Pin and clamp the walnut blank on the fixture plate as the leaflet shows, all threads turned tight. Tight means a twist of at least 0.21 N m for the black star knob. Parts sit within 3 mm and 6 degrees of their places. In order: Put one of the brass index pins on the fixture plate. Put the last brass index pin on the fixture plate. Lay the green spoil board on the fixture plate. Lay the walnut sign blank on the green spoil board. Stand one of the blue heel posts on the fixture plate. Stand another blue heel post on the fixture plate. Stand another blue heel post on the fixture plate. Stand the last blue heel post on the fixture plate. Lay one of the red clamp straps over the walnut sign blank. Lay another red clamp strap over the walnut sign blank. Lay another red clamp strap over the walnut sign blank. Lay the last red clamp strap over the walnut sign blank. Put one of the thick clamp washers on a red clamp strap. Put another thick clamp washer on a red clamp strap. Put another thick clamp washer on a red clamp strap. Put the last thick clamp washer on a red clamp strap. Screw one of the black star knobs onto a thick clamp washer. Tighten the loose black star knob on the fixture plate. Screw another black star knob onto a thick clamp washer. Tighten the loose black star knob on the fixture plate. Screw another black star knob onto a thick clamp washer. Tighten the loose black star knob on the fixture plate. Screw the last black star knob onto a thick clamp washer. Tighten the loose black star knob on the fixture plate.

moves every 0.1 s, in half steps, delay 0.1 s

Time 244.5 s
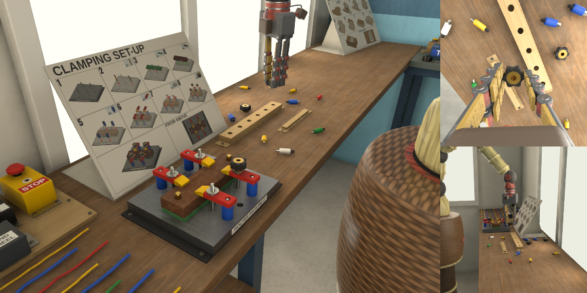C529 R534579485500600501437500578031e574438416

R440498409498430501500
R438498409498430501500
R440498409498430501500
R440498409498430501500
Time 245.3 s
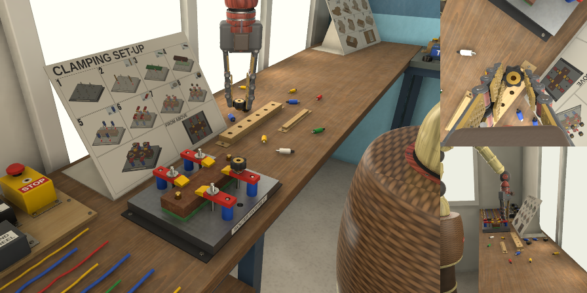C529 R508578446500600501401501487031e566434398

R433498399498430501500
R430498396498430501500
R429498394498432501500
R428498392498436501500
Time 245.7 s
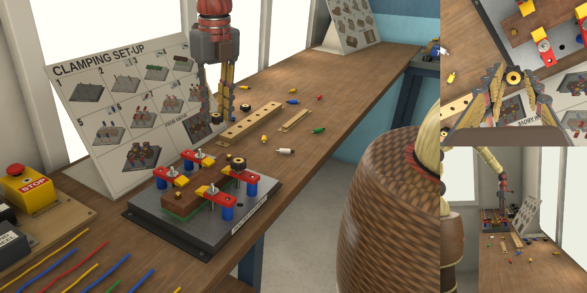C529 R496578427501600501416501446031e562434392

R429500394496442502500
R434504400496448502500
R448514421496462502500
R463520444498474501500
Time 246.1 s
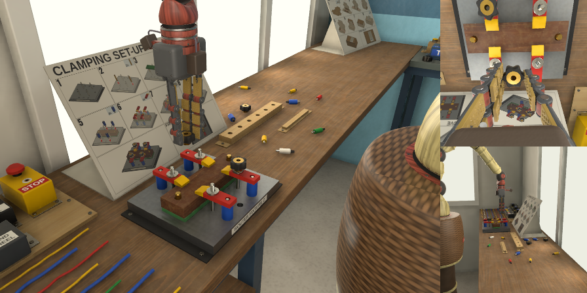C529 R481579404501600501446501416031e554436384

R482520471498486501500
R496512491
R502504499
hold
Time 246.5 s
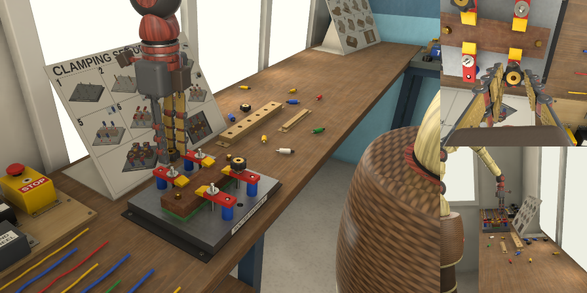C529 R476583397501600500457501410031e549439382

hold
hold
hold
R503498503
